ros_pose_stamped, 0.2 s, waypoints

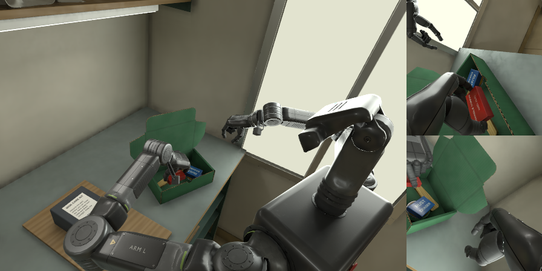R 489 -222 1017, 20 -1 -98, 87 46 17, 14, tips 15 26 124, 15 67 126, 6 44 74, -10 40 66, -22 39 60. L 485 44 929, 29 -1 -96, 4 100 0, 44, tips 14 -6 124, 14 -85 125, 7 -45 63, -10 -43 56, -22 -42 51. Base. Camera -60 447 1621, 59 -56 -58, -60 -79 14
right_pose: {position: {x: 0.4895, y: -0.2222, z: 1.0169}, orientation: {x: 0.516, y: 0.851, z: 0.049, w: 0.089}}
right_gripper: {position: 0.0143}
right_thumb: {thumb_x: 0.0151, thumb_y: 0.0260, thumb_z: 0.1243}
right_index: {index_x: 0.0150, index_y: 0.0669, index_z: 0.1256}
right_middle: {middle_x: 0.0065, middle_y: 0.0438, middle_z: 0.0744}
right_ring: {ring_x: -0.0099, ring_y: 0.0402, ring_z: 0.0658}
right_little: {little_x: -0.0216, little_y: 0.0389, little_z: 0.0597}
left_pose: {position: {x: 0.4851, y: 0.0435, z: 0.9291}, orientation: {x: 0.021, y: 0.989, z: -0.001, w: 0.145}}
left_gripper: {position: 0.0441}
left_thumb: {thumb_x: 0.0144, thumb_y: -0.0062, thumb_z: 0.1243}
left_index: {index_x: 0.0144, index_y: -0.0854, index_z: 0.1252}
left_middle: {middle_x: 0.0065, middle_y: -0.0452, middle_z: 0.0630}
left_ring: {ring_x: -0.0100, ring_y: -0.0431, ring_z: 0.0557}
left_little: {little_x: -0.0218, little_y: -0.0416, little_z: 0.0507}
base: {forward: 0.0000, left: 0.0000, turn_left: 0.000}

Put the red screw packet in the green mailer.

right_pose: {position: {x: 0.4895, y: -0.2219, z: 1.0171}, orientation: {x: 0.516, y: 0.851, z: 0.048, w: 0.090}}
right_thumb: {thumb_x: 0.0151, thumb_y: 0.0260, thumb_z: 0.1240}
right_index: {index_x: 0.0148, index_y: 0.0672, index_z: 0.1256}
right_middle: {middle_x: 0.0057, middle_y: 0.0430, middle_z: 0.0745}
right_ring: {ring_x: -0.0101, ring_y: 0.0403, ring_z: 0.0653}
right_little: {little_x: -0.0214, little_y: 0.0389, little_z: 0.0600}
left_pose: {position: {x: 0.4852, y: 0.0444, z: 0.8872}, orientation: {x: 0.016, y: 0.989, z: -0.003, w: 0.148}}
left_gripper: {position: 0.0283}
left_thumb: {thumb_x: 0.0160, thumb_y: -0.0263, thumb_z: 0.1224}
left_index: {index_x: 0.0159, index_y: -0.0667, index_z: 0.1235}
left_middle: {middle_x: 0.0066, middle_y: -0.0444, middle_z: 0.0627}
left_ring: {ring_x: -0.0101, ring_y: -0.0434, ring_z: 0.0556}
left_little: {little_x: -0.0213, little_y: -0.0417, little_z: 0.0510}
base: {forward: 0.0002, left: -0.0001, turn_left: -0.001}
